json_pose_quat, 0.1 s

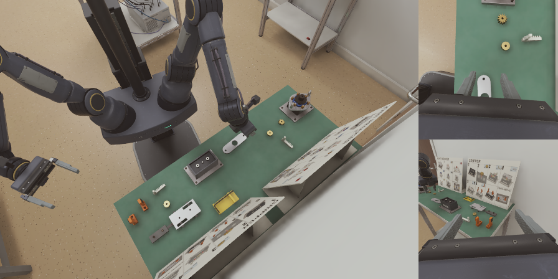R 406 -313 213, 68 71 -20, 73 -67 11, 110. L 405 352 77, -5 41 -91, 99 16 2, 51. Base. Camera 777 53 890, -43 15 -89, 41 91 -4
{"right": {"position": [0.406, -0.313, 0.213], "rotation": [0.216, -0.694, -0.342, -0.595], "gripper": 0.110}, "left": {"position": [0.405, 0.352, 0.077], "rotation": [0.155, -0.633, -0.745, -0.142], "gripper": 0.051}, "base": [0.000, 0.000, 0.000]}

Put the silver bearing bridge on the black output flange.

{"right": {"position": [0.407, -0.313, 0.213]}, "left": {"position": [0.411, 0.313, 0.064], "rotation": [0.151, -0.596, -0.780, -0.119]}}
